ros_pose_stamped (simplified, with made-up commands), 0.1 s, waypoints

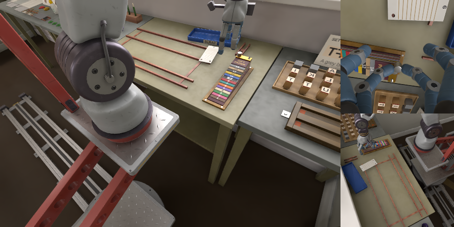R 745 -112 876, 1 0 -100, 98 22 1, 83, tips 19 -49 147, 18 50 147, -18 14 144, -18 -13 145. Base. Camera 174 -321 1225, 43 44 -78, 60 -79 -11
pose: {position: {x: 0.7448, y: -0.1121, z: 0.8756}, orientation: {x: 0.624, y: 0.781, z: 0.002, w: 0.001}}
gripper: {position: 0.0826}
thumb: {thumb_x: 0.0186, thumb_y: -0.0490, thumb_z: 0.1466}
index: {index_x: 0.0184, index_y: 0.0496, index_z: 0.1467}
middle: {middle_x: -0.0184, middle_y: 0.0139, middle_z: 0.1442}
ring: {ring_x: -0.0184, ring_y: -0.0130, ring_z: 0.1445}
base: {forward: 0.0000, left: 0.0000, turn_left: 0.000}

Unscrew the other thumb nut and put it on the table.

pose: {position: {x: 0.7511, y: -0.1001, z: 0.8686}, orientation: {x: 0.684, y: 0.729, z: 0.002, w: 0.000}}
gripper: {position: 0.0829}
thumb: {thumb_x: 0.0187, thumb_y: -0.0490, thumb_z: 0.1466}
index: {index_x: 0.0184, index_y: 0.0495, index_z: 0.1467}
middle: {middle_x: -0.0184, middle_y: 0.0071, middle_z: 0.1416}
ring: {ring_x: -0.0184, ring_y: -0.0054, ring_z: 0.1416}
base: {forward: 0.0000, left: 0.0004, turn_left: 0.000}
